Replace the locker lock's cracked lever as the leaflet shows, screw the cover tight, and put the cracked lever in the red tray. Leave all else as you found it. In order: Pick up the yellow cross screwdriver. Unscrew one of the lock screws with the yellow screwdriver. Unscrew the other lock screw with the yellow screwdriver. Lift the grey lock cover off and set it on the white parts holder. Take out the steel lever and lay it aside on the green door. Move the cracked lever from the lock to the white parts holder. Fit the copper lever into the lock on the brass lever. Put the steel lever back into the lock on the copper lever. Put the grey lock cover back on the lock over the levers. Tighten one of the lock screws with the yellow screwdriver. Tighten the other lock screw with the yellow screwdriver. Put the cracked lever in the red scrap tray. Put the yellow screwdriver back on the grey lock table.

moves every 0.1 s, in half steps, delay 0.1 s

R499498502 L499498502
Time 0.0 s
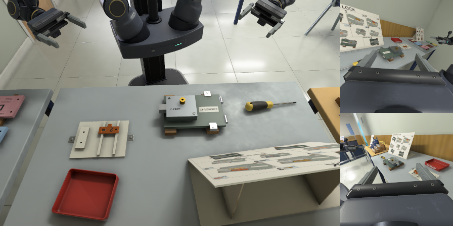C555 R417590395585510448448504415110e403522457 L573595413432507427427481566110e580531494

B504497498
B514490493
L498500499 B527481486
B539474480
B545469477
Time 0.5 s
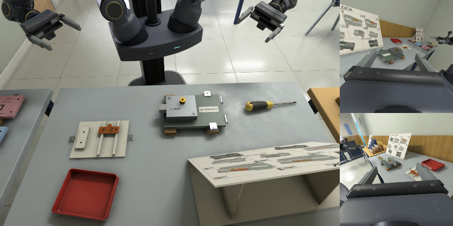C555 R414589391584510447446504416110e401522452 L570595405431507428428481567110e578531486

B546468476
B541471479
B532478484
B520486490
hold
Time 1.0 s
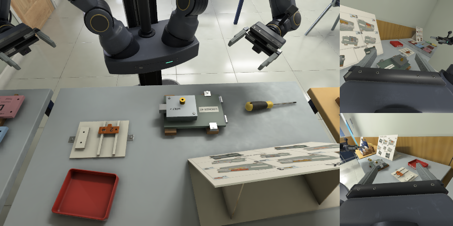C555 R398590368580510440440505420110e391522433 L554595370425508434434480573110e570531453

hold
hold
hold
hold
hold
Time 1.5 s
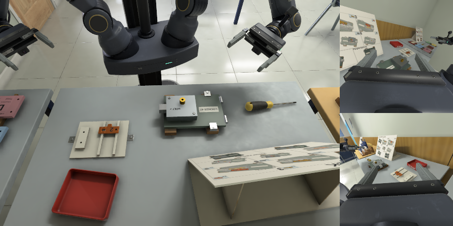C555 R397589368579510440439504421110e390522432 L554595370425507434434481573110e569531451

hold
R500504473498506506460 L495502504520514502460
R501510444499514512460 L490506503540530502460
R503512421498520516460 L489512505550540492460
R502512415498524516500 L493516507550544479460
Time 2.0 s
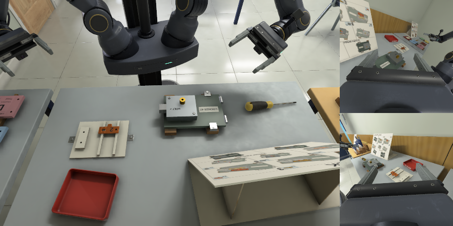C555 R397591360575514435435501424110e390522431 L553596370417518447445466576095e569532449

R502508408498526516500 L499520509548548468467
R503508406501528516461 L503526510546548459500
R506506406504532515500 L513532509543548447500
R508504410506534512500 L521536508537548438500
R514502416509534511500 L529540504527546431500
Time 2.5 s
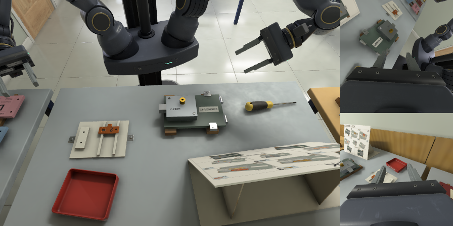C555 R399594336555524420419491442061e391522430 L554603372420560499462450578055e565535435

R517504421513534509500 L537546500522544425500
R523508438517534507500 L542550493512542422500
R531512453521532505500 L545550486502542422500
R541516470528530503500 L545552478493542424500
R547520487530528502500 L543550474489540430500
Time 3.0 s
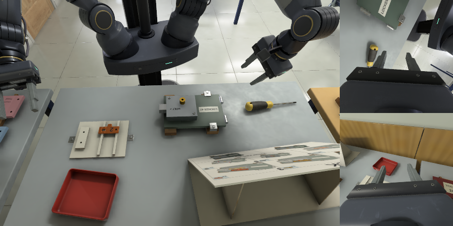C555 R404596319531537412407492464061e392522429 L563614370474592529462463585055e552535423

R555524503535524503500 L535550471482540436500
R561528522538520502500 L529546469479536443500
R565528540540516502500 L523542472479534450500
R569528552540512502500 L516536477481528462500
R569528565542508503500 L508524489488518476500
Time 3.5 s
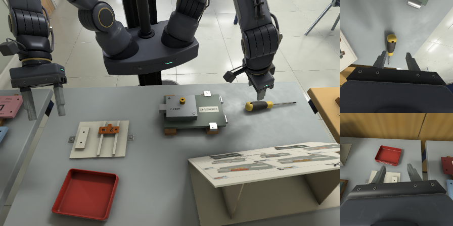C555 R420603323513566426402499482061e394521429 L572627361537592512482495598055e539532421

R566524572541504505500
R562520579540502506500
R556514580538500505500
R546510577534498505500
R540506571529496504500
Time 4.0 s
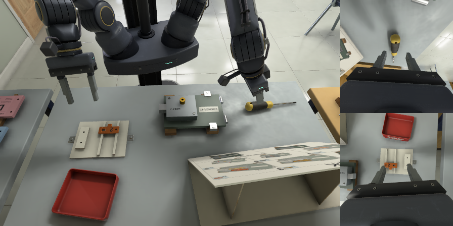C555 R436608341508588452401500485061e395521429 L573629360544590506486500599055e535531420

R523504546519498504500
hold
hold
hold
hold
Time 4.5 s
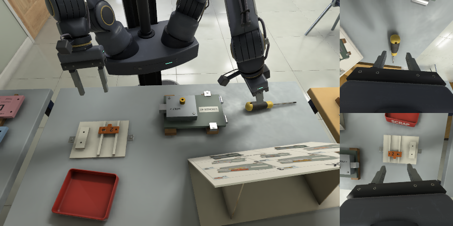C555 R440609349506593463401500484061e395521428 L573629361544590506486500599055e535531420

hold
hold
L499498502
R500498503
hold
L500498503
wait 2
L507520500
L513544499
L518562498
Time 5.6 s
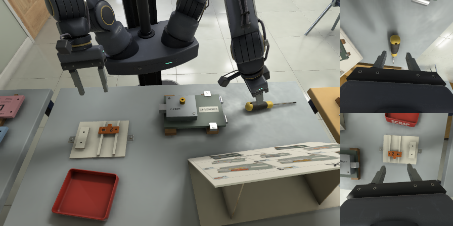C555 R440609349506593463401500484061e395521428 L574631360544590506486500599055e535532420

L520564497
L514554498
L507538500
L502518501
L500506503
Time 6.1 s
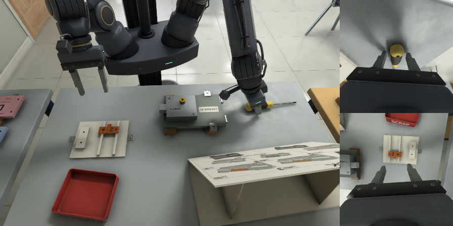C555 R440609349506593463401500484061e395521428 L577645360544590507486499599055e536539412

hold
hold
L499498502499500502460
L499498502499500502460
L500498503500500500460
hold
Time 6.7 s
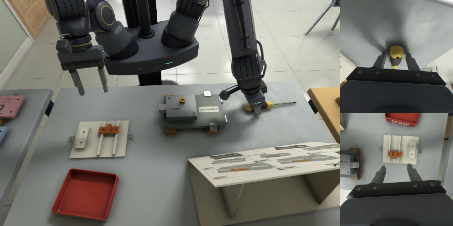C555 R440609349506593463401500484061e395521428 L577645360543590506486500599047e536539412

L502498501500500500460
hold
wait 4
L499500502
hold
hold
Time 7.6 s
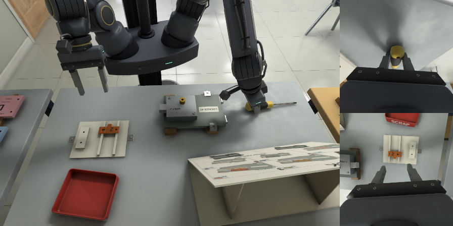C555 R440609349506593463401500484061e395521428 L577645360543590506486500599033e536539412

hold
L500458503493500513500
L505418504489498526500
L511392505484498540500
L508400506483498547500
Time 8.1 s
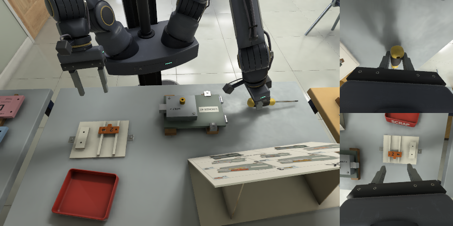C555 R440610349506593463401500484061e395521428 L577640360538592504486502599033e541534418

L508404506481496553500
L509406504480494559500
L509414504476492564500
R499498502 L511420505475490568500
L511436505477490570500
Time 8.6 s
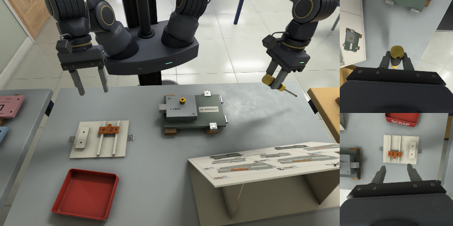C555 R440609349506593463401500484061e395521428 L580613361488598486478511597033e558529437

L511446505477488572500
L511464505480488569500
L513474507481488568500
L513490507483488564500
L513500507487490559500
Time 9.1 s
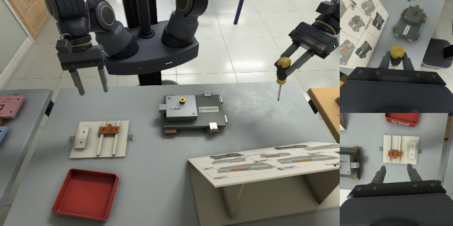C555 R440609349506593463401500484061e395521428 L583601362436569465461510592033e573538441

L511506505488492551500
L509510504491494540500
L503516502495496524500
L499520502
L496516502
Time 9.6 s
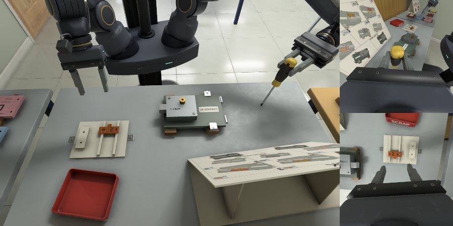C555 R440609349506593463401500484061e395521428 L586603363418535455453501588033e584550440

L498514503
L499508502500500500500
hold
hold
hold
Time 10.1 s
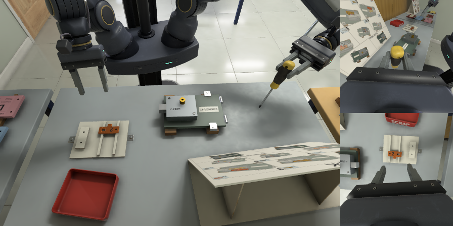C555 R440609349506593463401500484061e395521428 L586605363417534455453500588033e585551440

L499506502502500497504
L499506502507500487500
L502508504513500475500
L505510506518500468500
R499498502 L505512506521500468500
L505512506521500468500
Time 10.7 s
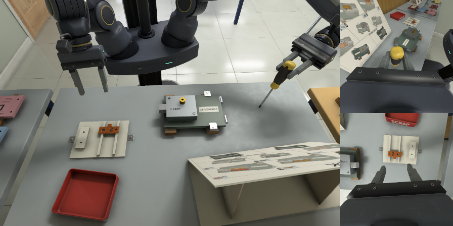C555 R440609349506593463401500484061e395521428 L586606363421544457453501588034e582547440

L505512506521500468500
L504512508521500468500
L504512508519500467504
L504512508519500467500
L505512506522500466500
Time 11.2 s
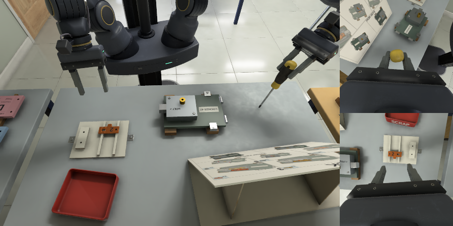C555 R440609349506593463401500484061e395521428 L587607364436569465453501588034e574540439

L505510506522500466500
L504510505522500466500
L503510507520500465500
L503510507520500465500
L503508507520500465500
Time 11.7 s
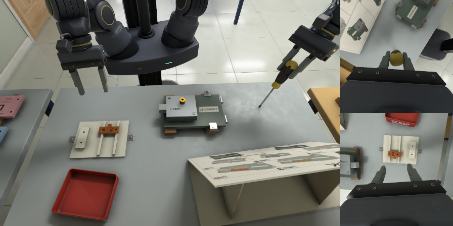C555 R440609349506593463401500484061e395521428 L589608364458588477453501588034e566535438

L504508505519500470500
L504506505512500479500
hold
hold
hold
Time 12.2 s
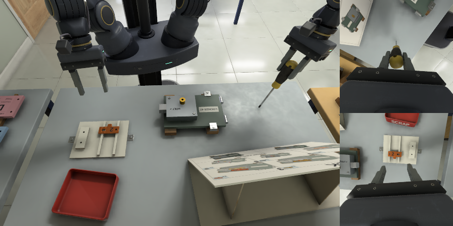C555 R440609349506593463401500484061e395521428 L589609365479597488453501588034e561532436

L490482500496546492490
L480462498488590486500
L469438495483614486500
L462426498482614487500
L454424496484614488500
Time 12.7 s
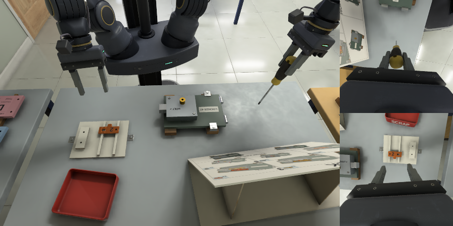C555 R440609349506593463401500484061e395521428 L586602364481598491502509600033e560531437

L442426495484616488500
L433442494487614488500
L425454495487614488500
L412468496488616489500
L406480497490616490500
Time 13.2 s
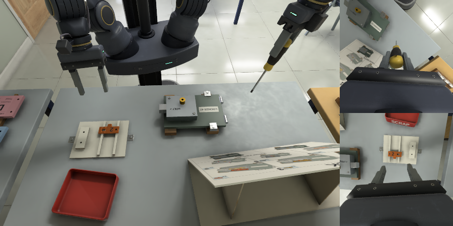C555 R440609349506593463401500484061e395521428 L571586363486599496587515548033e557528441

L402490496490616490500
L405496495489612492500
L404498497490614493500
L405498498493614493500
L404498497493614493500
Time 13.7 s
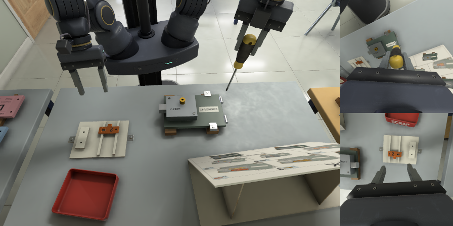C555 R440609349506593463401500484061e395521428 L549583361491600498590507458033e553526441

L405498498493614493500
L405498498495616494500
L407498499495614494500
L410500499496616495500
L420502499496614495500
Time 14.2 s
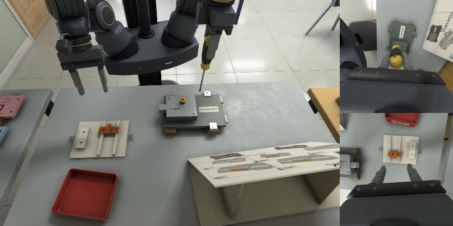C555 R440609349506593463401500484061e395521428 L521583360498600499498499400033e549527435

L430508499496614495500
L438512500498616496500
L451516499501616496500
L467518498501606496500
L483514500500570497500
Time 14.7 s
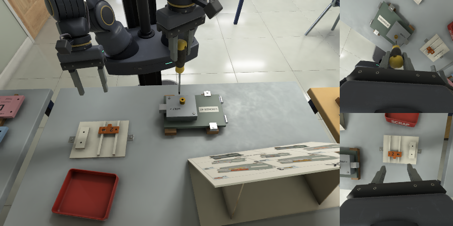C555 R439609349506593463401500484061e395521428 L504586359501600498413500450033e546530426

L496504502500526500500
hold
hold
hold
hold
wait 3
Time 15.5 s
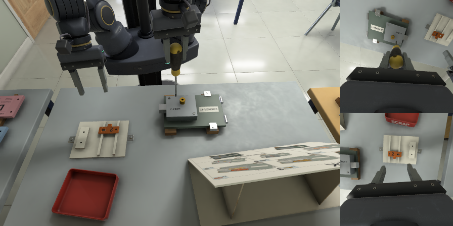C555 R439609349506593463401500484061e395521428 L501588359501600498402501479033e546532424

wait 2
L481504513e501502498
L464510523499500502500
L470514518
L487514508
L499518502
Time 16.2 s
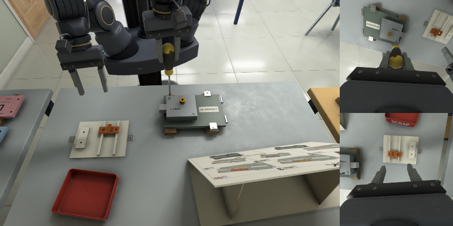C555 R439609349506593463401500484061e395521428 L496590362501600498402500479033e546532424

L502518501500492500500
L500512503500452500500
L500506503500410500500
L499506502501386498500
L500506500501380498500
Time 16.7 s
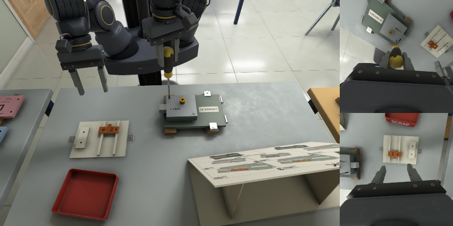C555 R439609349506593463401500484061e395521428 L496592362501600498419499441033e545531425

L500506500501380498500
L502506501501380498500
L502506501501378498500
L502504501501382498500
L502504501501380498500
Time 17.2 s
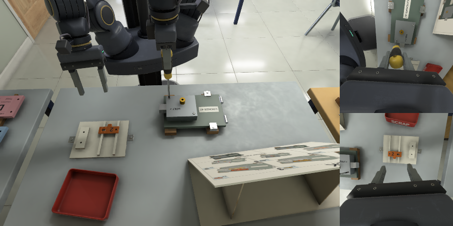C555 R439609349506593463401500484061e395521428 L496592361502600500514500401033e538528426

L503504502501380498500
L503504502501380498500
L503504502503388500500
L503504502503426500500
hold
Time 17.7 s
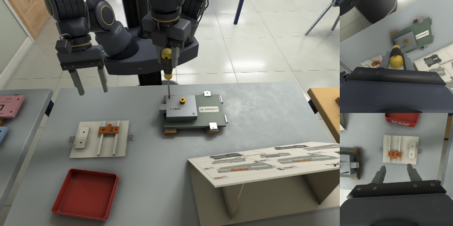C555 R439609349506593463401500484061e395521428 L496592361501600502592500460033e533526428

hold
hold
L502504504500452500500
L502504504500404500500
L502504504500384500500
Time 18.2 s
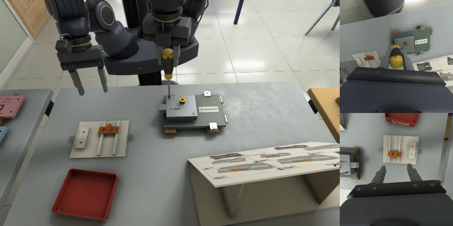C555 R439609349506593463401500484061e395521428 L496592361500600502597500476033e532525429

L502504504500382500500
L502504504500378500500
L502504504500378500500
L502504504500380500500
L502504504500382500500
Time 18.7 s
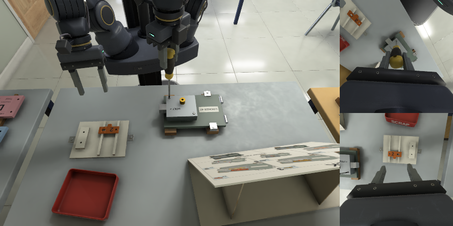C555 R439609349506593463401500484061e395521428 L497592361498600501560500580033e527523432

L502504504500380500500
L499504504500380500500
L499504504500380500500
L499504504500388500500
L500504503500430500500
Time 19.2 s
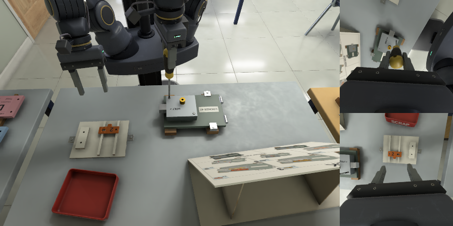C555 R439609349506593463401500484061e395521428 L497592362498600499459500591033e521521436

L500504503500472500500
hold
hold
L500494503500508500500
L500488503500522500500
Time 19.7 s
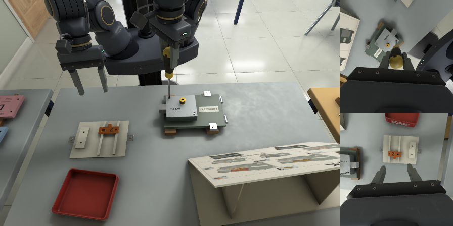C555 R439609349506593463401500484061e395521428 L497592362498600498440500580033e519521437

L500486500500560500500
L500492500500598500500
L502498501500618500500
L500498500499622502500
L500498500499622502500
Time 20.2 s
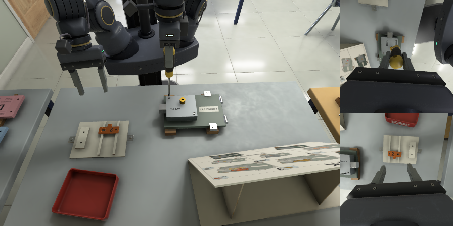C555 R439609349506593463401500484061e395521428 L497591361498600500498500600033e523521435

L500498500500620500500
L500498500500620500500
L499498502500622500500
L499498502500622500500
L499498502500624500500
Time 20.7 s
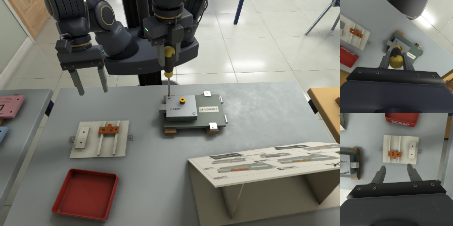C555 R439609349506593463401500484061e395521428 L496591361499600502592500539033e528523431

L499500502500622500500
L498500503500622500500
L498498503500622500500
L499498504500622500500e525512486
L499498504500622500500
